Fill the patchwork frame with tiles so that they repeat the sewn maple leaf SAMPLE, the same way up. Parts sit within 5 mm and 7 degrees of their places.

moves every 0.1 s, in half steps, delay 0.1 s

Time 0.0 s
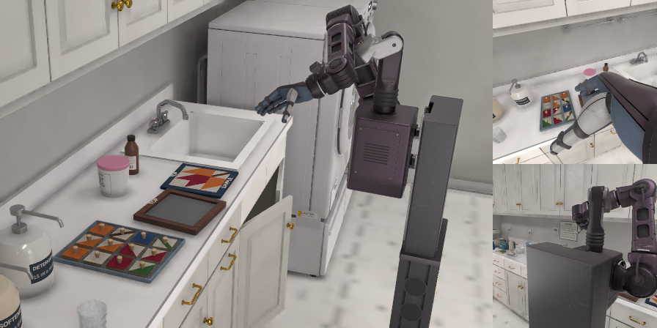C523 R519639655443568454437500578081t513490603i518589604m503590605r489590602l476588586e568593720

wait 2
Ri501500500r500491501l500498501
Rm501500500r500464495l502480506
Ri502500500m502500500r502446473l505455497
Rr502455456l506448474
Rl504466460
Rr501496480l502488467
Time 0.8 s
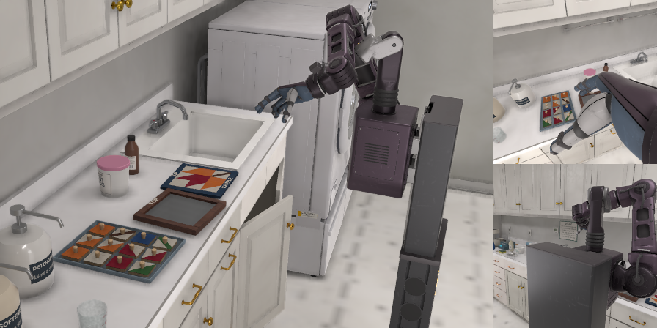C523 R519639655443568454437500578081t513490603i519589604m505590605r491537579l480544584e568593720

Rl500499487
Rr500500496l500500496
Rr500501496l500501498 B502502503
B505507511
B511515522
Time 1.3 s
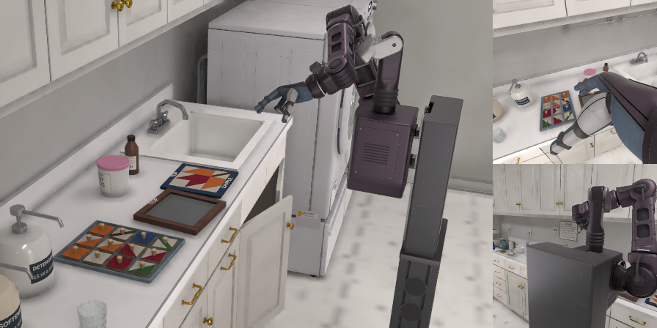C523 R519639655443568454437500578081t513489603i520589604m505590605r492533557l482532551e568593720

B516524533
B521531544
B526538554
B530544562
B532549569
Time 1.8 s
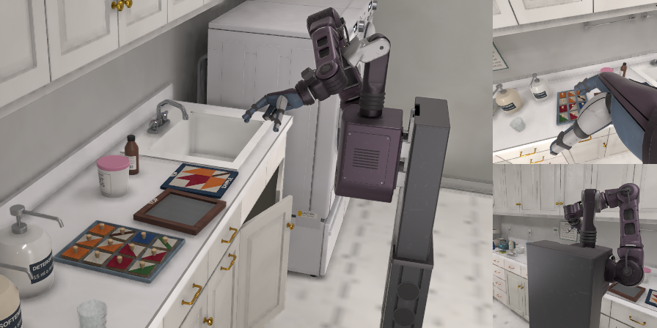C523 R510639634449568447427500569081t513489603i520589604m505590605r492534555l482533550e551594705

B534554576
B536557580
B537558581
B538559583
B537559582
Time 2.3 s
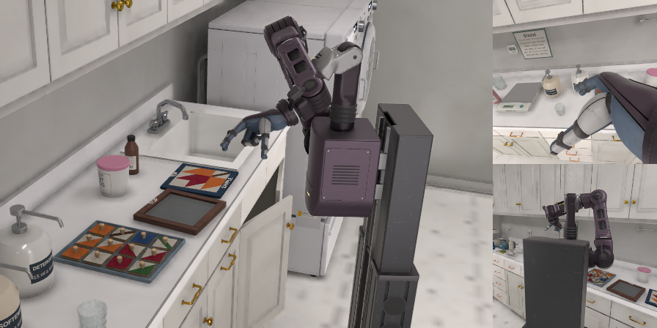C523 R501639587466568435412500547081t513489603i520589604m505590605r492534555l482533550e522593667

B536558581
B535555576
B533550570
B530545564
B525539556
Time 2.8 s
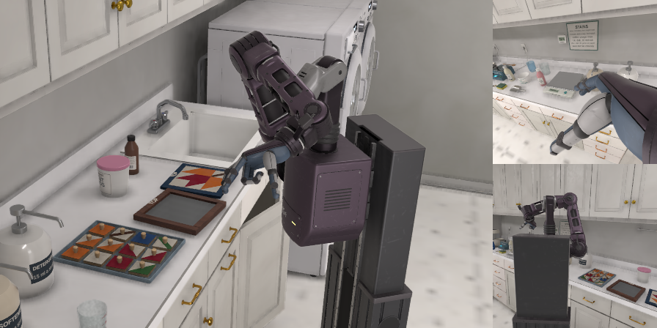C523 R506639537485568428402500520081t513489603i520589604m505590605r492534555l482533550e503593620

B521532546
B517525535
B512517524
R499498507 B507509514
hold
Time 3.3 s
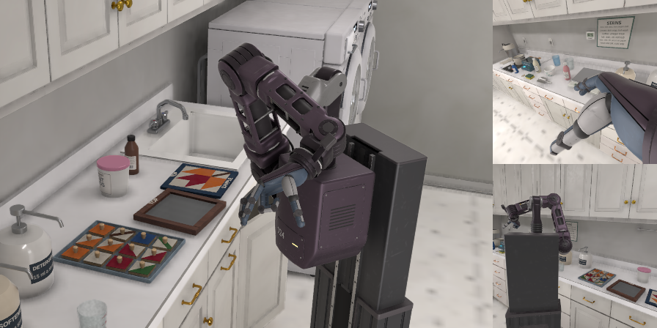C523 R515639511496568427400500505081t513489603i520589604m505590605r492534555l482533550e499593593

hold
hold
hold
hold
hold
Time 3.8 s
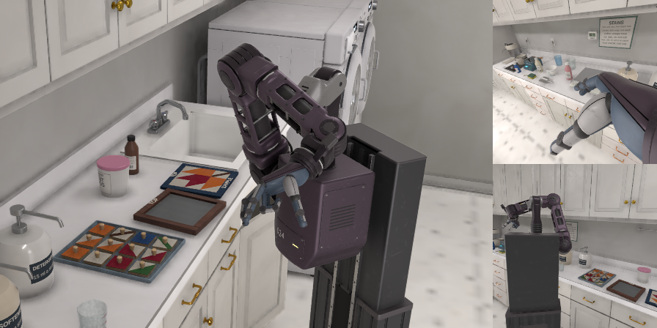C523 R515639512497568427400500504081t513489603i520589604m505590605r492534555l482533550e499593592

R498500499500500497500
R495498503499502492500
R488498506500504484500
R479498506499506476500
R471498507498508465500
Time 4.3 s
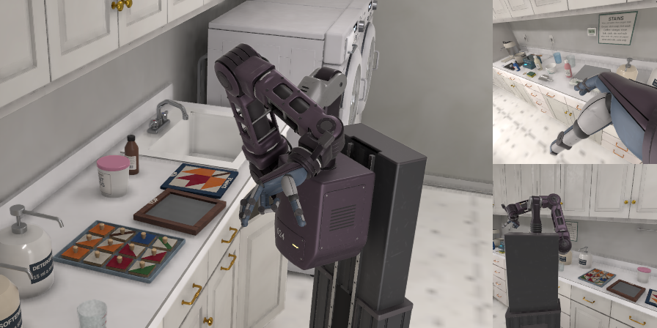C523 R515639512499568426400503505081t513489603i520589604m505590605r492534555l482533550e497594593

R463498511498510455500e426526518
R455498515497514446500e413536522
R444502519498518436500e403548527
R434506521498520429500e397558535
R425512526498524423500e394572542
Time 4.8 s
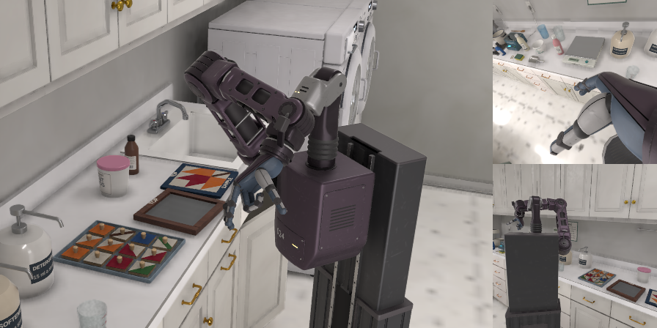C523 R506638515518563424411542514081t513489603i520589604m505590605r492534555l482533550e479600597

R414516530498528416500e392586551
R404526536499530412500e397602561
R396536542500534408500e404616571
R387548550501540403500e415630583
R381560561501544400500e430638595
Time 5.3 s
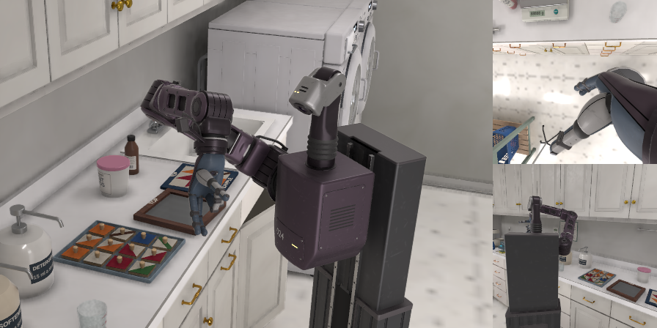C523 R485642522537542417464589528081t513489603i520589604m505590605r492534555l482533550e454622610

R378572571502548399500e451640605
R378584584504552400500e474638615
R381596596507556400500e495632620
R388606610508558404500e520618627
R398612623510560408500e541602631
